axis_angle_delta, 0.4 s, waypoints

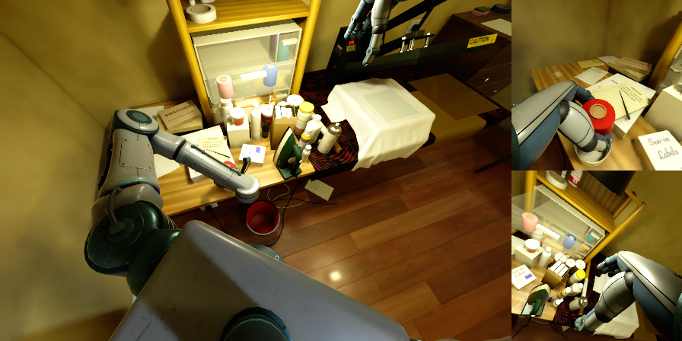R 611 0 578, 0 0 -100, 88 47 0, 93, tips 15 -10 122, 21 103 119, 4 105 123, -13 105 119, -28 101 98. L 396 294 140, 63 24 -74, 35 -94 0, 54, tips 16 -11 122, 21 -80 123, 4 -81 123, -13 -78 119, -29 -99 99. Camera 110 28 774, 45 21 -87, 42 -91 0

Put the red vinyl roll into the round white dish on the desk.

right position: 0.0 0.0 0.0
left position: -0.3 -0.1 -4.6; rotation: -0.50 0.76 -0.40 0.1; gripper: 3.9; thumb: 0.1 -2.5 -0.5; index: 0.0 1.0 0.0; middle: 0.0 1.0 -0.2; ring: 0.0 0.3 0.0; little: 0.0 -0.1 0.0
